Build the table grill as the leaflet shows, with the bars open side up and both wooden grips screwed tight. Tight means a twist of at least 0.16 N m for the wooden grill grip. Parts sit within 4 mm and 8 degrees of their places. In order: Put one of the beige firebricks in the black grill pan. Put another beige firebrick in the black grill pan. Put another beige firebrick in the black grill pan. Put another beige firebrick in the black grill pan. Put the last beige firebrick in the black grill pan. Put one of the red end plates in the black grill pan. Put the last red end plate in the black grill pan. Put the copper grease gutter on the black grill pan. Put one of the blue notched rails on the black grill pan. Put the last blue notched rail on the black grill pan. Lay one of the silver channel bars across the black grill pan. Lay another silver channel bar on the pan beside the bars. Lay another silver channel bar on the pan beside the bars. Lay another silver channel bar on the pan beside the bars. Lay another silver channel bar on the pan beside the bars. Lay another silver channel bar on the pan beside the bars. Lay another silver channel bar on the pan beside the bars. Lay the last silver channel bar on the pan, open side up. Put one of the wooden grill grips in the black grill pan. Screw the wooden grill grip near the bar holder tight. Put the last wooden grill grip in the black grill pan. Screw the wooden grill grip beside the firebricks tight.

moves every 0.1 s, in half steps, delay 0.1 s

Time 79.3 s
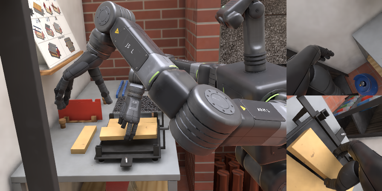C518 R477618498467590529496529404050t515513624i523578625m506578626r490543556l478542551e519569578 L456558421505600504599496490096t515512623i521394624m504394625r487393622l472396602e520549362

R506518499
R503518499
R503514499
R504508498
R504502498t500534491i499481497m499481494
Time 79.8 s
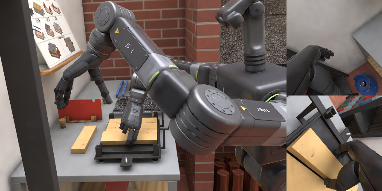C518 R477623498466589529496530405050t515513624i523578625m506578626r490543556l478542551e520571579 L456558421505600504599496490096t515512623i521394624m504394625r487393622l472396602e520549362

hold
hold
R503498499t501527495i499486498m500485496
Rt501509499i500496499m500495499
Rt501500500i500501500m500501500
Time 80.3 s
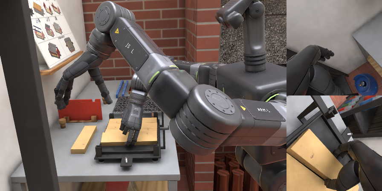C518 R478624498466589529496529404050t514513624i524578626m506578626r490543556l478542551e520571579 L456558421505600504599496490096t515512623i521394624m504394625r487393622l472396602e520549362

Rt500499500i500502500
Rt500499500i500503500m500502500
Rt500499500i500503500m500503500
Rt500495500i500507500m500506500r500499501l500499501
Rt500494500i500511500m500508500r500499502l500500503
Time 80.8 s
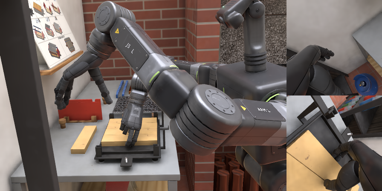C518 R478624498466589529496529404054t515510624i524579625m506580626r490543556l478542551e520571579 L456558420505600504599496490096t515512623i521394624m504394625r487393622l472396602e520549363

Rt500496500i500512500m500506500r500498506l500498505
Ri500512500r500499504l500499503
Rt501500500i501510499l501498505
R501502503t501501500i501510499r500498503l501499503
R501502506r500498503l501499503
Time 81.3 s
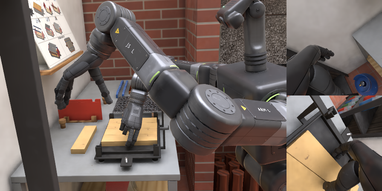C518 R478623498465589529496529404067t515505624i523588625m506588626r490541561l478539557e520571579 L456558421505600504599496490096t515512623i521394624m504394625r487393622l472396602e520549363

R502502508i502508499r500499503
R504504509l500500501
R504504509
R503504507i502503500r500501501
Ri502500501r500501501
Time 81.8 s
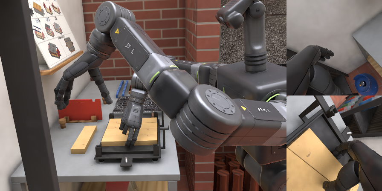C518 R478623500465589528496529404070t515506624i523594624m506588626r490539565l478539559e522571580 L456558420505600504599496490096t515512623i521394624m504394625r487393622l472396602e520549363

Ri502499501
Ri502498501r500500501
Ri502497500
Ri502496500
R503504502t500493500i503503500m500507500
R503500499t500488500i502507501m500512500
R503496499i502508500
R503490499i502513499
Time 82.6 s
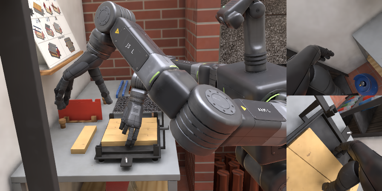C518 R478623500465589528496529404079t515500625i524593626m506594626r490540566l478539559e522571580 L456558420505600504599496490096t515512623i521394624m504394625r487393622l472396602e520549363

R496478500501504498500i502512498
R486462503499514497500i500506499
R468450510496530495500i498496501
R451448518491546492500i498495501
R436452523486558491500i499495501e491482492
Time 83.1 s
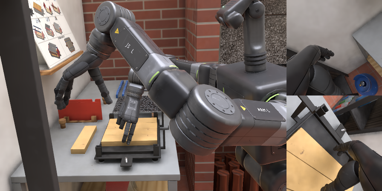C518 R475617501470590531488528405093t515494624i525604625m506600626r490540566l478539559e521569579 L456558420505600504599496490096t515512623i521394624m504394625r487393622l472396602e520549363

R427464525485566490500e489482491
R424476527484570492500
R424486530482572495500
R424494530479572499500
R426502531480570502500
